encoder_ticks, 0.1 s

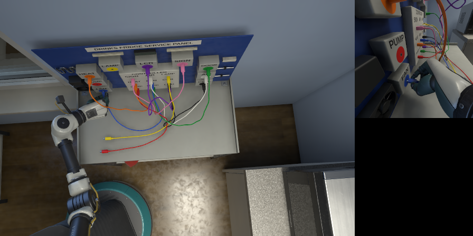R joints 23 2 66 -59 -74 133, 554 -397 90, 59 -36 -72, -37 -92 16, 0, tips 9 40 122, 15 60 126, 7 45 63, -10 43 56, -22 42 51. Torso joints 440. Base. Camera 142 -557 1270, 16 -7 -98, -41 -91 0
2305,2067,2796,1373,1207,3565,0,9,40,122,15,60,126,7,45,63,-10,43,56,-22,42,51,440,0,0,2048

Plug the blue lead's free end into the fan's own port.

2342,2057,2734,1347,1176,3624,0,18,71,106,24,20,104,7,45,63,-10,43,56,-22,42,51,440,0,0,2048
